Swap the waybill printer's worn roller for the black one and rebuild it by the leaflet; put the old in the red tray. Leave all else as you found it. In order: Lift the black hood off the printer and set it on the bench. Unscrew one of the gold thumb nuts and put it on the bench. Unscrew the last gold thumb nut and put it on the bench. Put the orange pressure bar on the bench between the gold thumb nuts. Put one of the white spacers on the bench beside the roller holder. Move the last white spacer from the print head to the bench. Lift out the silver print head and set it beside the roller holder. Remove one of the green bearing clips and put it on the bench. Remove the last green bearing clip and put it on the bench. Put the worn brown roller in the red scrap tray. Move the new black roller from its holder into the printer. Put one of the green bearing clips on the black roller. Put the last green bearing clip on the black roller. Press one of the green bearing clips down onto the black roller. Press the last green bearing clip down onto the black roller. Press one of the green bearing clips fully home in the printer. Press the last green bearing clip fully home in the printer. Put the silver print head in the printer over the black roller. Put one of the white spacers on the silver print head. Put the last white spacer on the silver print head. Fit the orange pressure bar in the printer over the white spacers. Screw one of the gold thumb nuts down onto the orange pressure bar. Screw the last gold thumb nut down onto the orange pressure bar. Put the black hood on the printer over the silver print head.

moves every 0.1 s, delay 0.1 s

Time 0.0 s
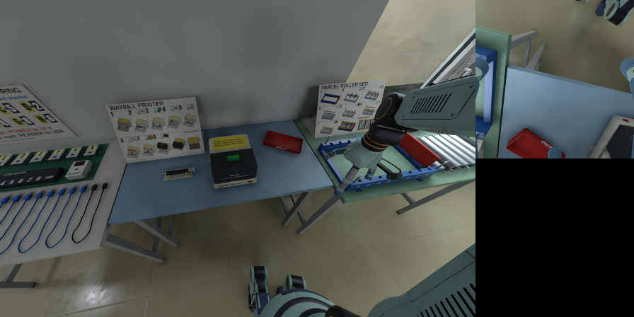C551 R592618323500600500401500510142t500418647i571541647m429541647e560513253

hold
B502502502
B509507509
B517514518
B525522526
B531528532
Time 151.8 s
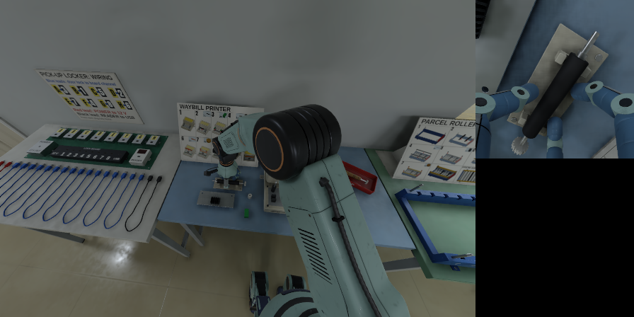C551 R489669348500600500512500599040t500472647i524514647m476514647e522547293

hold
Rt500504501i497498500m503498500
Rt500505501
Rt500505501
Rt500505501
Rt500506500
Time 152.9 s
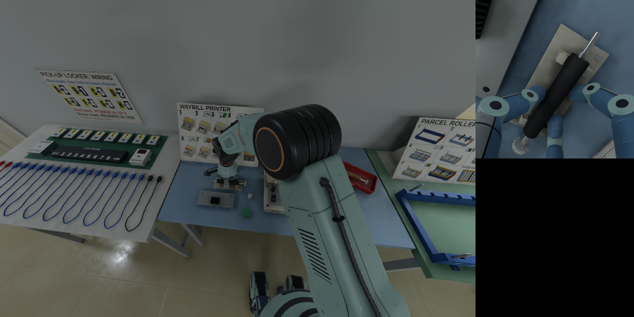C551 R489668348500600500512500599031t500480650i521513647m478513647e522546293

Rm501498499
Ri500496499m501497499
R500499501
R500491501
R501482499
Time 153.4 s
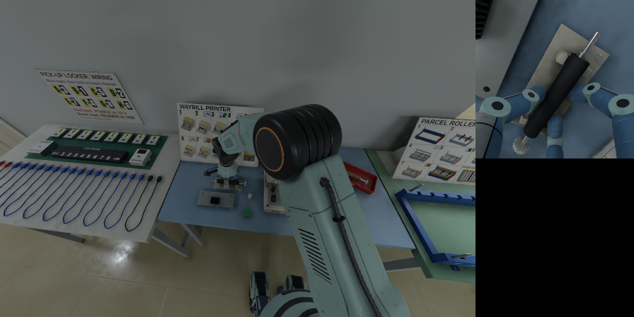C551 R489667348500600500512500599030t500480650i521513646m479512646e522546292

R505477491i500499500m500500501
R511476481m500501501
R522479471i499498501m499501501
R531482464m498499500
R538486463i497495499m498497499
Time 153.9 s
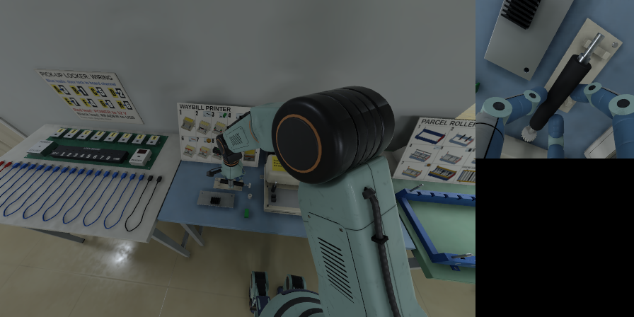C551 R498656336500600501512499599030t500482649i522514648m479514647e530532282

R542489466i496494498m497496499
R545491471
R548493475
R550494481
R552496485
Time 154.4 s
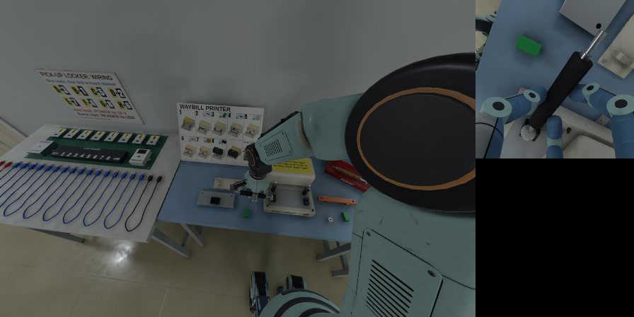C551 R522651321499600501512499599028t500484649i521511647m477512646e543520269

R555498491i501502499m502500500
R555500496m502502500
R552502501i502503501
R531503503
hold
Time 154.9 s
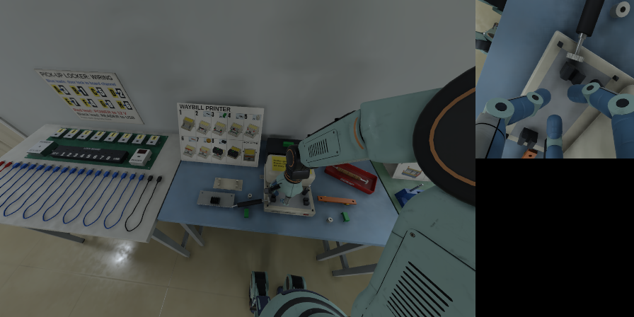C551 R548651319499600500512500599026t500486648i521512647m478512646e552518266

hold
R491501500500499499500t500497499i496498499m504498500
R482502500500497497500t500486498i503502499m497502500
R471504501500495495500t500486499i503502500m497502500
R462505501500494494500
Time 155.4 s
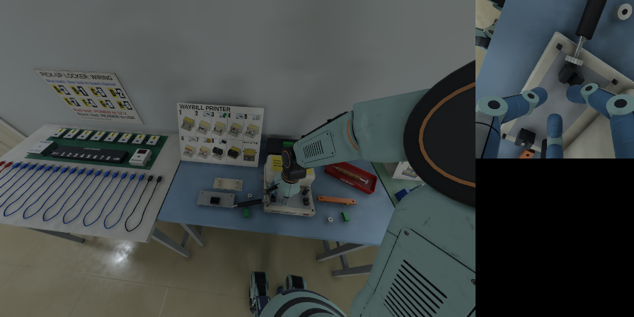C551 R541652319504600500507500600034t500476647i522513646m478513646e548519268

R456506501500493493500
R454506501500493493500i501501500
R457506501500493493500
R461506501500494494500
R471504501500495496500
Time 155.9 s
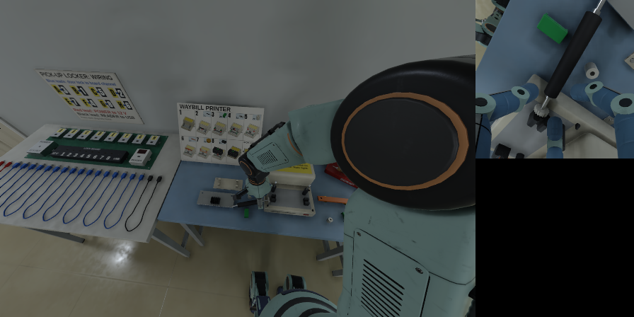C551 R518655320517599501495500600040t500472647i524514647m476514646e535524273

R482502500500497498500
R491501500
R497501500500499500500
hold
hold
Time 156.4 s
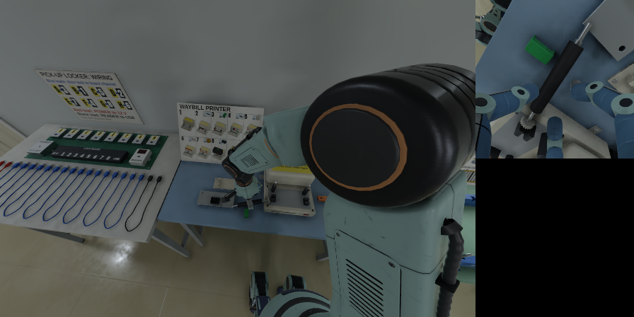C551 R513656320519598502491500600040t500472647i524514647m476514646e532525274

R500508500
R500517499
R500522499
R500522500
R500514500
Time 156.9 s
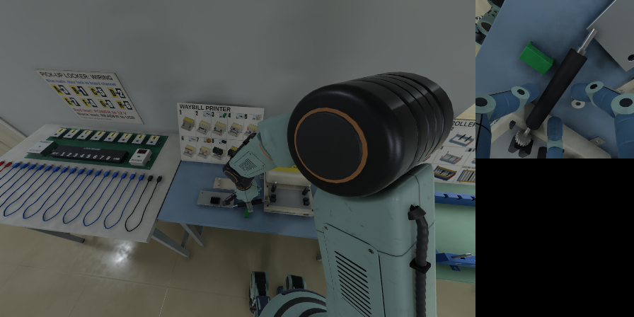C551 R513664319519598501491500600040t500472647i524514647m476514646e529530279

hold
R500500500
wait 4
R500500501
hold
hold
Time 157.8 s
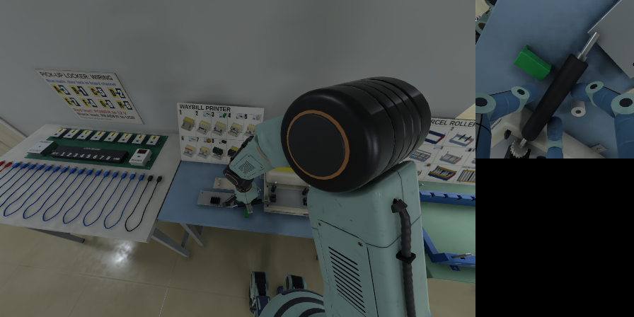C551 R513665320519598502491500600040t500472647i524514647m476514646e529531280

hold
Rt500505501i496497500m504498500
Rt500506501
Rt500506500i496497500m504498500
Rt500508499i496498500m504498500
Rt500507500
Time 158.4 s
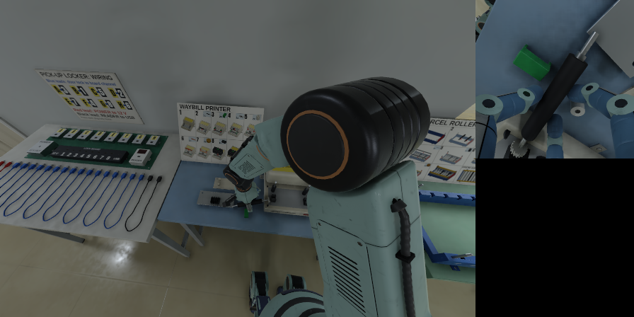C551 R513666320519598502491500600030t500478648i520512647m480512647e529531280

Ri496498499m502498500
Ri495496499m503496500
Ri494495498m504495499
Ri494494498m504494499
Ri495494497m505493497
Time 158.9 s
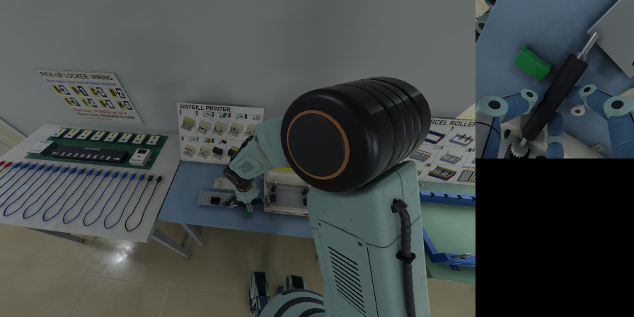C551 R513665320519598502491500600026t500479649i517511647m482511647e529531280

Ri496494497
hold
R500499500
R500491499
R500483500500500501500
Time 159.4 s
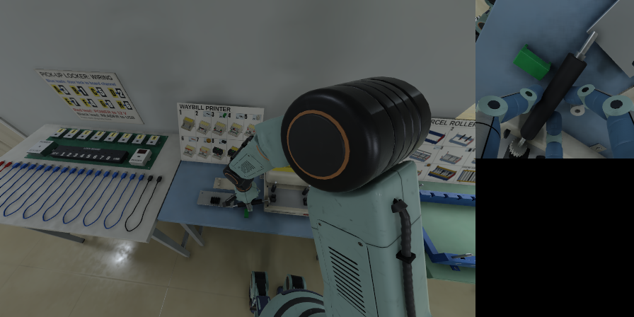C551 R513664320519598502491500600025t500478650i517509646m482509647e529530279

R502478501500503504500
R504478501500507506500
R505480501500508507500
R504483502500508507500
R502490502500505505500
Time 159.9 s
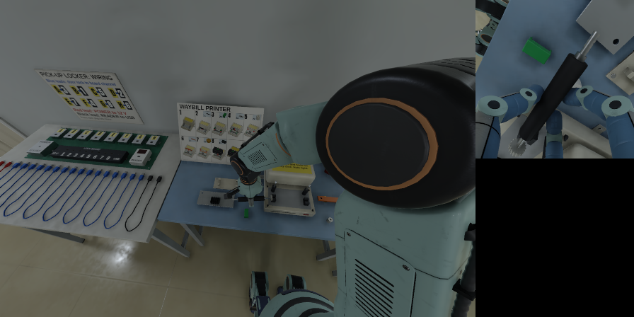C551 R514653320509600501502499600022t500478650i515509645m484508646e536523272

hold
R500500500
hold
hold
hold
R505491500i506504502m495504501
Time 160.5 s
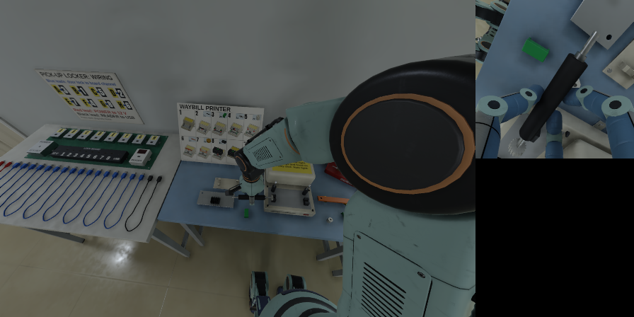C551 R514652321507600501503499600022t500478650i515509645m484508646e537522272

R513482500500501500500i507504503m495505502
R527479501500502501500m495505502
R540480502499502502500i506501502m494502502
R548485502499502503500i503498500m496498500
R550491502500503502500i500495499m498494499
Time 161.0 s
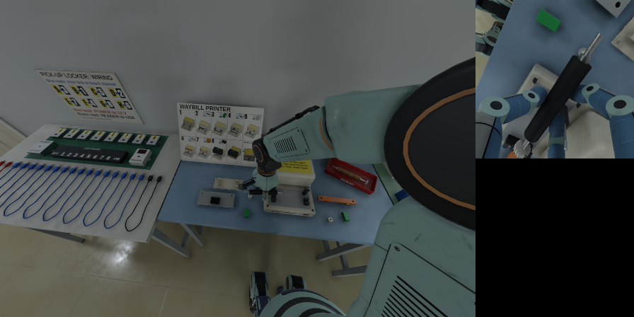C551 R531643321504600500506500600030t500482649i522513648m479514648e546517264

R552498503500503502500
R550506503500503502500
R542519502500502501500i495498498m505498499
R532530502500502501500i493497498m506499499
R518530501i492497497m507500499
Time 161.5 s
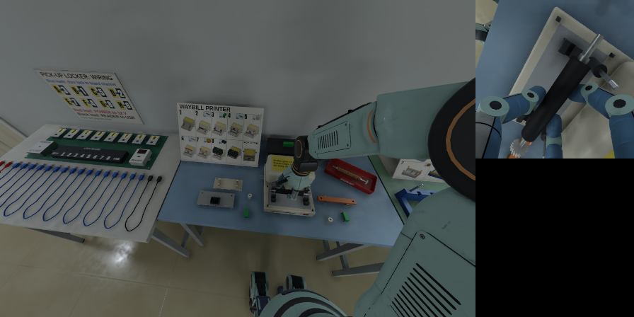C551 R555650322500600500511500599028t500481649i519512647m480512647e554519268

R506522500m507498498
R500511499500500499500i495496498m506496498
Ri498495499m504494498
R500500500
hold
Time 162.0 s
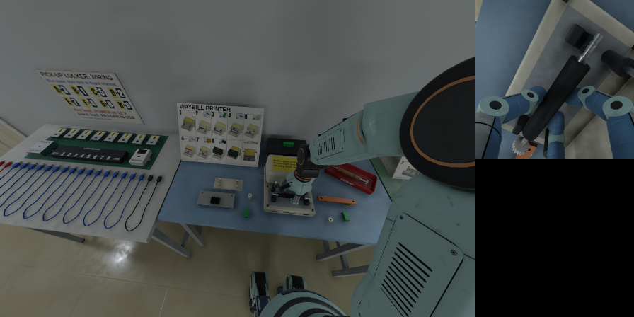C551 R556655322500600500512500599022t500480649i516510646m485511646e555521272

R500501500500500499500
R500504498499501495500
R499508497499501492500
R499511498500501494500
R499512500
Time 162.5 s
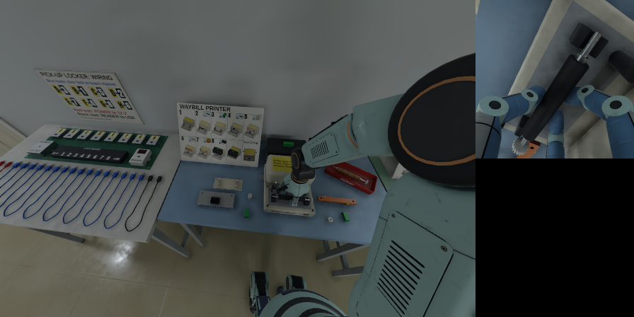C551 R556659321508600499513500599022t500480649i516510646m485510646e553523274

R500508500500500499500
R500503500
hold
Ri504502501m494500501
Rt500503499m496500501
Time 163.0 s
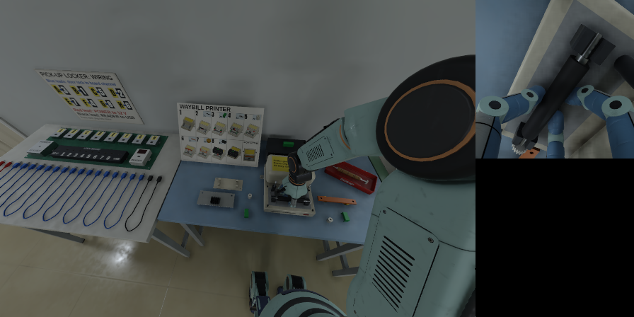C551 R556661321509600499513500599023t500480649i516510646m484511646e553524276

Rt500501500i501500500m499500500
R500499500t500499500
R501498500t500496500i501500499m499500499
R500497500t500494500i503501500m497502500
R500490500t500487498i509505500m489505500
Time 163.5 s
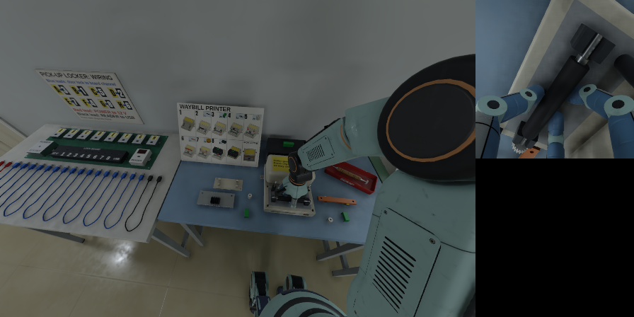C551 R556660321509600499513500599029t500476649i519511646m482512646e553524275

R499481500t500492498i509505500m489505500
R493475498500500501500t500497498i506503500m495501500
R484474495t500502499i501500500
R470484491500500501500
R458496488500500502500
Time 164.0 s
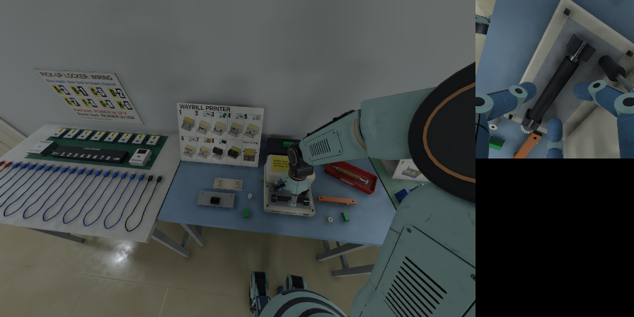C551 R549649319508600499513499599044t500470647i526515646m474515646e550518266

R453505487500500503500
R453509486500500503500
R453512486500499503500
R454515486500499504500
R456516487
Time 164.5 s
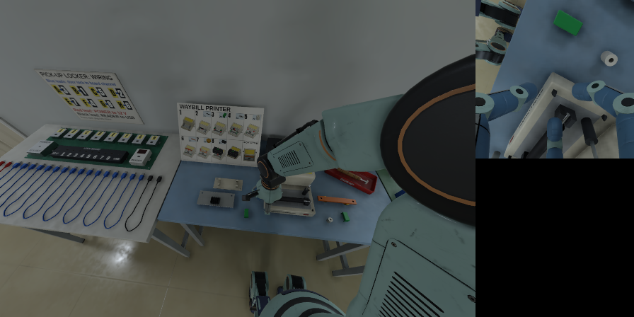C551 R524654312503600500512500599043t500470647i526515646m475515646e542519267

R460515489500500503500
R470512491
R481508494500500502500
R491504497
hold
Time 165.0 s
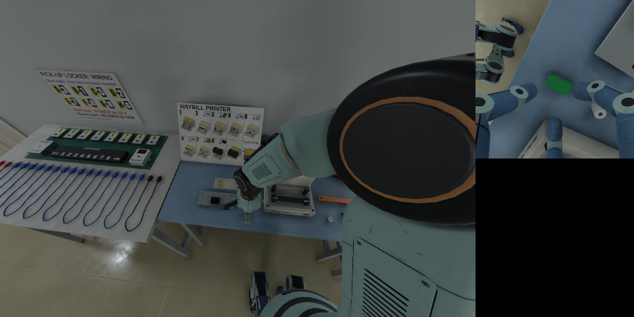C551 R509659308501600500512500599043t500470647i526515646m475515646e535522270

hold
R500509500500497501500t500504500i496498500m503498500
R500518501500495501500t500504499i496498499m504498499
R500523501500496500500t500503500i497498500m503498500
R500523500t500504499i496498499m504498499
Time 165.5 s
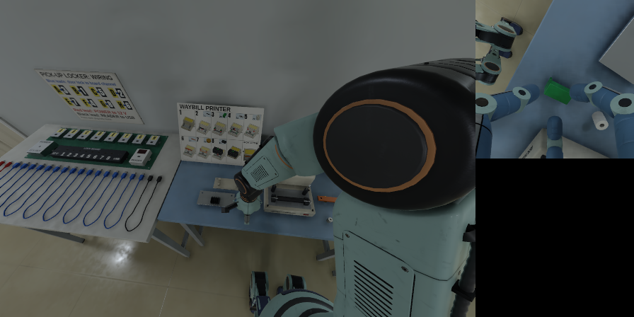C551 R509666308500600500507500600036t500474646i522513646m478513646e533526275

R500515500t500499500i501500500m499500500
Rt500499500i500500501m500500501
Rt500499501i501501501
hold
Rt500505500i495497500m505497500
Rt500506500
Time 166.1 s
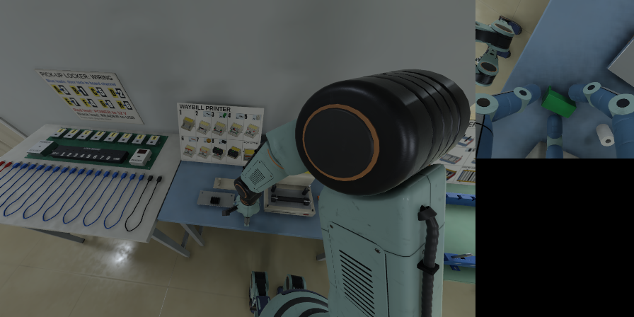C551 R509669308500600500507500600033t500475647i521512647m479512647e532528278

Rt500506500i495497500m505497500
Rt500505500i495497500m505497500
Rt500506500i495497500m505497500
Rt500506500i495497500m505497500
Rt500503499i496498498m504498498
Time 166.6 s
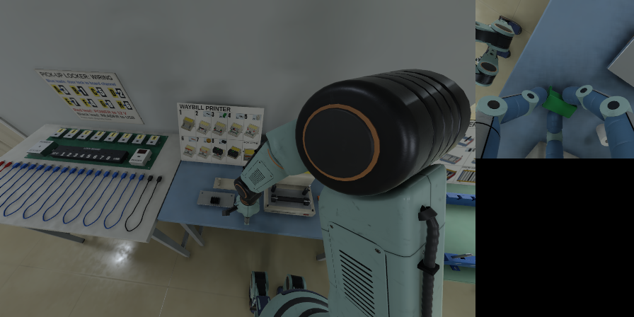C551 R509669308500600500507500600019t500483648i516509648m484509648e532528278

Rt500505497i492496495m508495495
Rt500508495i488493493m512493493
hold
R500498500i489494494
R500490500
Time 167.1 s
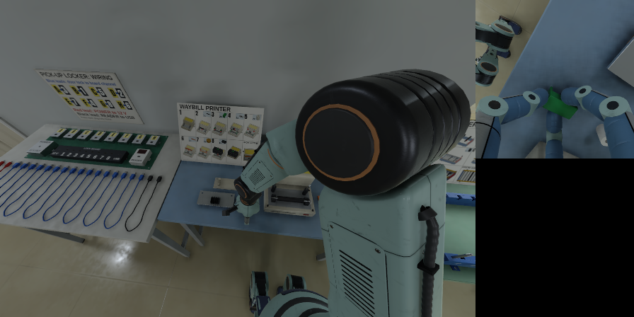C551 R509669308500600500507500600017t500484646i515508646m485508647e532528277

R501481500m512495494
R510476504
R521474509499501500500
R533474515499502500500
R542477519500503500500
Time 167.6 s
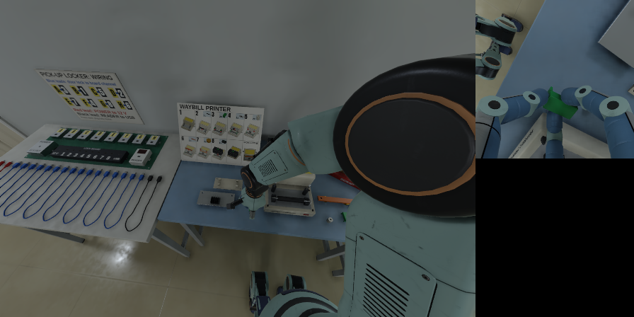C551 R518657312500600500508500600017t500484646i515508646m486508647e540521270

R547481520500503500500
R545485519500502499500
R534493515500502499500
R522500510
R511503505
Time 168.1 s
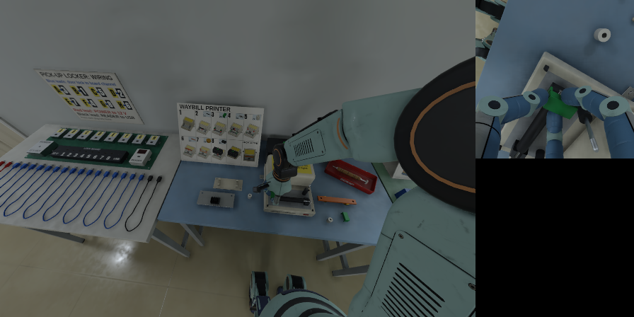C551 R538651320499600500512500599017t500484646i515508646m486508647e549519268

hold
hold
hold
R500503499
R499507498500501500500
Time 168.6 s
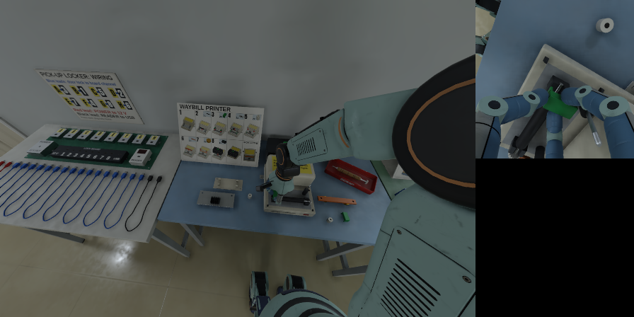C551 R539651321500600500512500599017t500484646i515508646m486508647e549519269

R499509499i489495495
R500510500
R500507500
hold
hold
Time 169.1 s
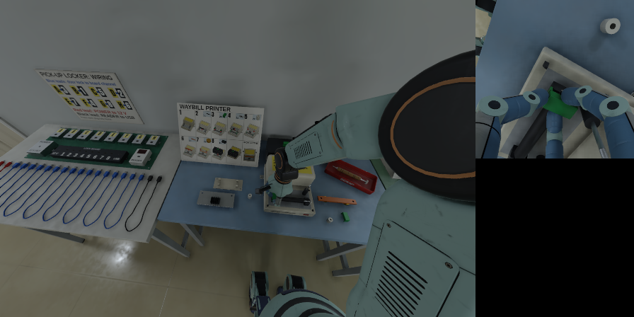C551 R539655320500600500513500599017t500484646i515508646m486508647e548521271

hold
hold
Rt500504498i494498497m506497497
R500499500t500501500i499500500m501500500
Rt500498500i502501500m498501500
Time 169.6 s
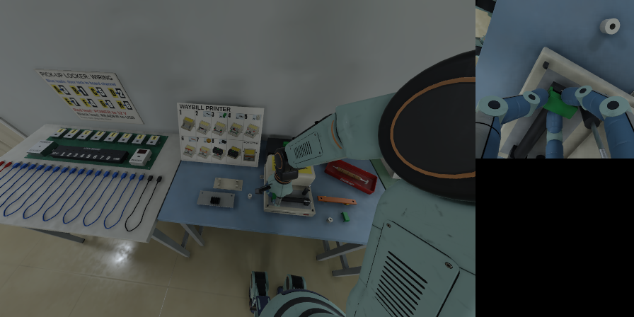C551 R539655320500600500513500599018t500484646i515509647m485508647e548521271

Rt500496500i503502500m497502500
Rt500492500i506504500m493504500
Rt500493500i506504500m492505500
Ri504502500m495503500
Rm498501500
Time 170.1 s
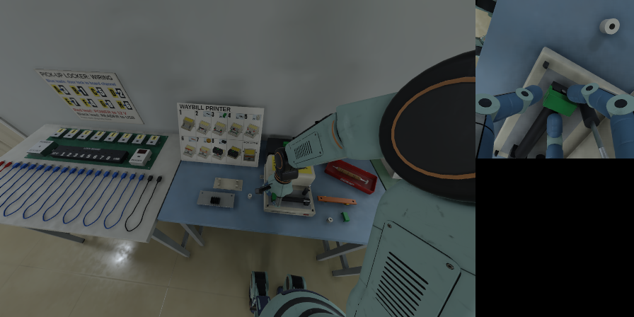C551 R539655320500600500513500599034t500475646i522513647m478513647e548521271

hold
R500499500
R500495500
R500490500
R505487499
R515488496
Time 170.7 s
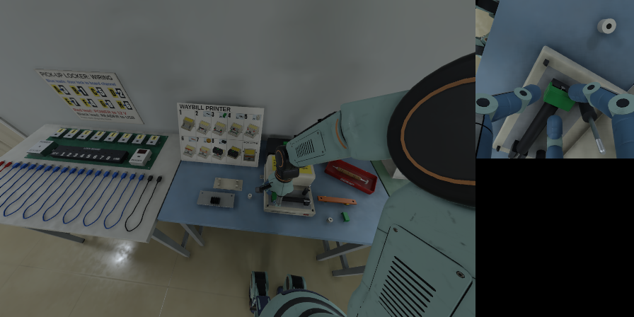C551 R540651320500600500513500599035t500475646i522513647m478513647e549519268

R528492494
R541498491
R549503489
R552506488
R552507488
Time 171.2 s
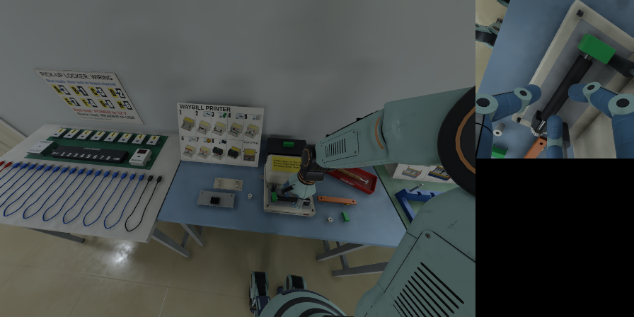C551 R561650315499600500513500599035t500475646i522513647m478513647e556517264

R551507489
R552508489
R552509488500499499500
R552509488
R551509489
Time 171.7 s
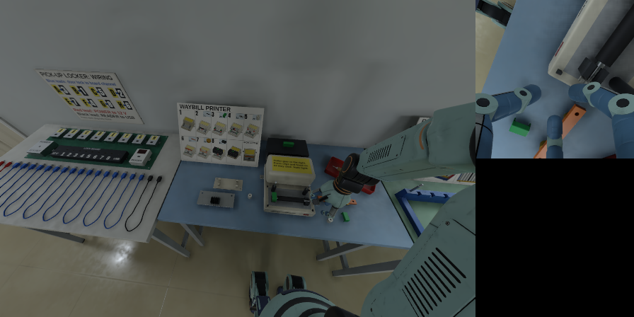C551 R590655308499600500512500599035t500475646i522513647m478513647e567519266

R551509489
R550510489
R542508491
R530506494
R517504496
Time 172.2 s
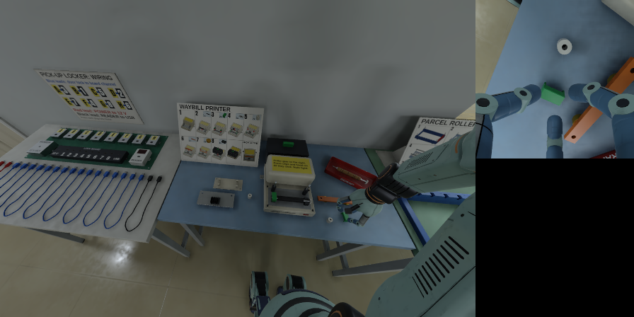C551 R613659303499600500512500599035t500475646i522513647m478513647e579524268

hold
R501500500
hold
hold
R500509501500497500500
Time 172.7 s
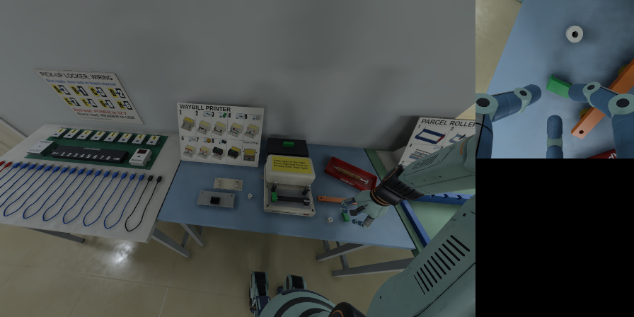C551 R615659303500600500512500599035t500475646i522513647m478513647e580524268

R501518502500495500500
R501523503
R500522501500499500500
R500514500
R500505499
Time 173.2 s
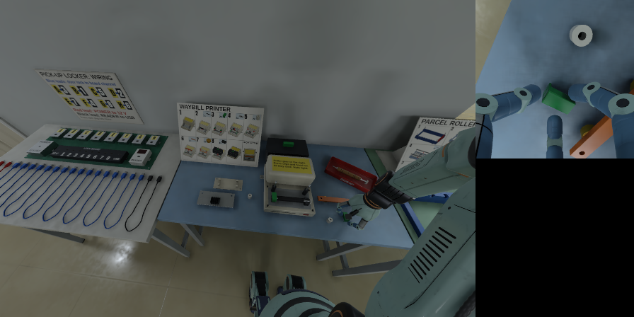C551 R615669303500600500507500600035t500475646i522513647m478513647e584530274

hold
hold
Rt500504500i495498500m505497500
hold
Rt500504500i495497500
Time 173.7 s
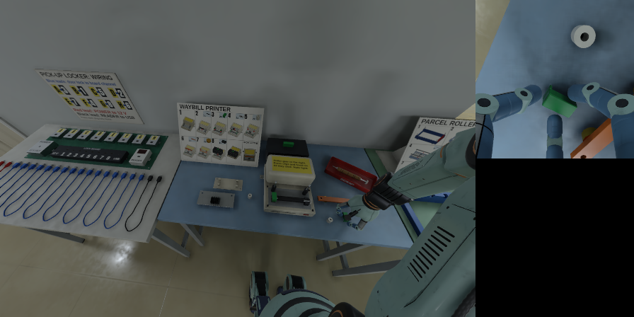C551 R615669303500600500507500600029t500478646i519511647m481511647e584530274

Rt500504500i495497500m505497500
Rt500504500i495497500m505497500
Rt500504500i495497500m505497500
Rt500501500i498499499m502499499
Rt500504498i494497496m506497496
Rt500507496i490494494m510494494
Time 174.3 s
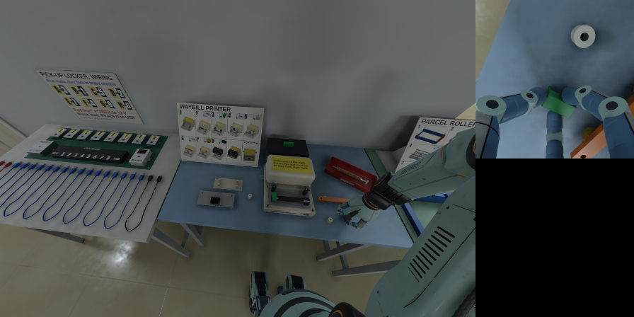C551 R615669303500600500507500600021t500481647i515509647m484509647e584530274

Rt500508496i488493494m512494494
R500498500
R500490500
R498481501
R490476503i489495494
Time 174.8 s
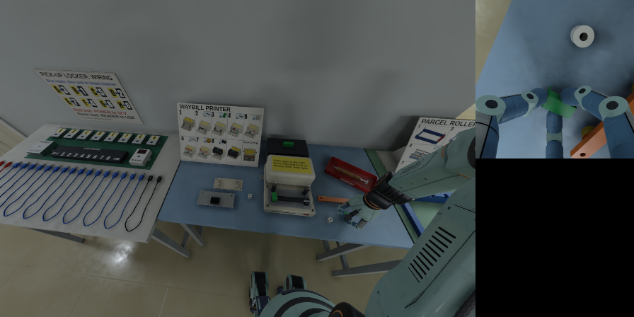C551 R615666303500600500507500600018t500482646i514508646m485508646e582527272

R479476506
R466478511500501500500
R455481514500502500500
R449483516
R449486516500502501500
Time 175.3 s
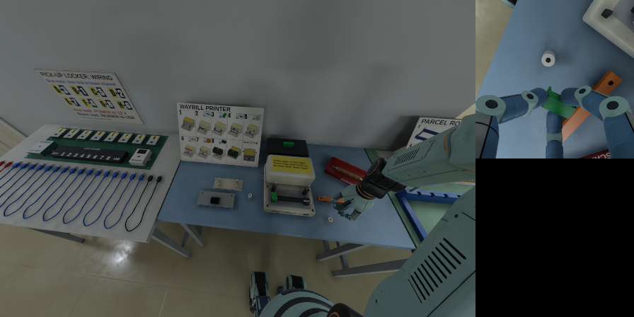C551 R598654309501600500509500600018t500482646i514508646m485508646e568520266

R451489515500502501500
R454492514
R464497511500501501500
R477502508
R489503504
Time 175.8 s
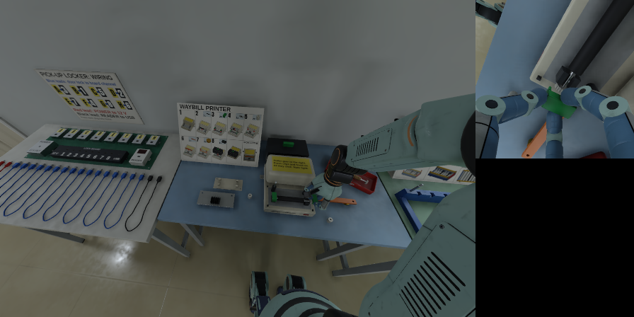C551 R575650316501600500512500599018t500482646i514508646m485508646e560518266

hold
hold
hold
R499504501500501500500
R499508501
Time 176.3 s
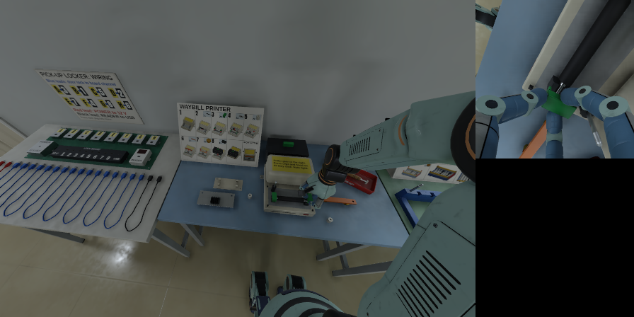C551 R573651317500600500512500599018t500482646i514508646m485508646e560518266

R499510500500501500500
R499509499
R500505500
R500502500
hold
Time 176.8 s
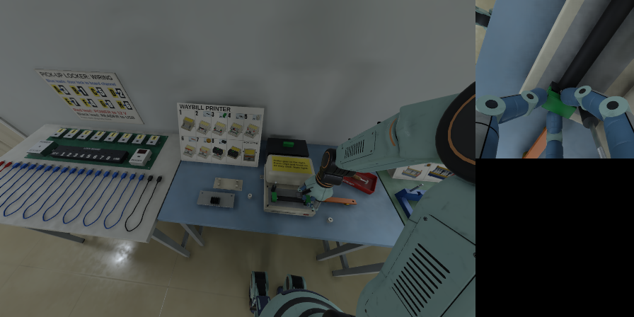C551 R573655317500600500513500599018t500482646i514508646m485508646e561520269

hold
hold
Rt500505497i492496496m508496496
Rt500502499i497499499m503499499
R500499500t500499500i501501500m499501500
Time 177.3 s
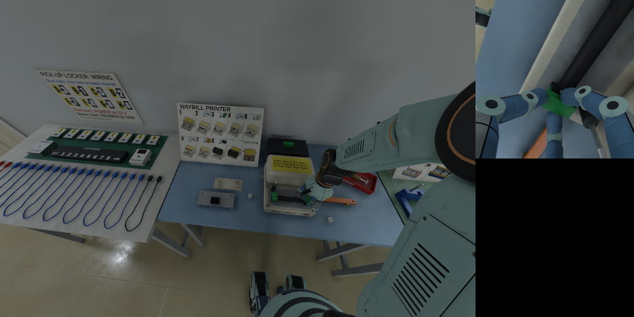C551 R573655317500600500513500599018t500482646i514508646m485508646e561520269

Rt500497500i503502500m497502500
Rt500497500
hold
Ri502501500m498501500
Ri502501500
